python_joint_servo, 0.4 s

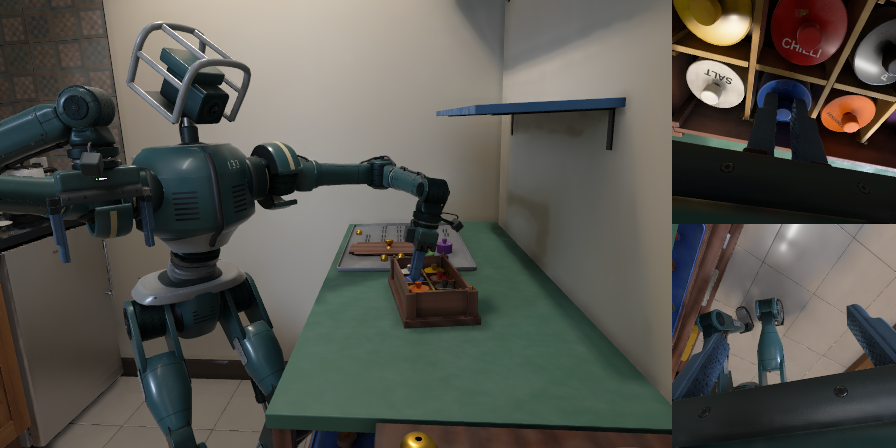R joints 115 62 -86 114 -68 109 -125, 372 -272 270, 0 0 -100, 0 -100 0, 110. L joints 67 79 -71 102 97 -91 -104, 379 401 65, -13 -16 -98, 80 -59 -1, 14. Torso joints 311. Base. Camera 1141 -403 443, -78 58 -22, 60 79 -5
right.servo_j([2.002, 1.087, -1.498, 1.984, -1.189, 1.896, -2.173])
right.gripper.move(0.110)
left.servo_j([1.176, 1.386, -1.242, 1.786, 1.691, -1.589, -1.817])
left.gripper.move(0.014)
torso.move(0.311)
base.move(0.000, 0.000, 0.000)

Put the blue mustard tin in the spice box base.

left.servo_j([1.172, 1.385, -1.243, 1.781, 1.689, -1.584, -1.822])
left.gripper.move(0.010)
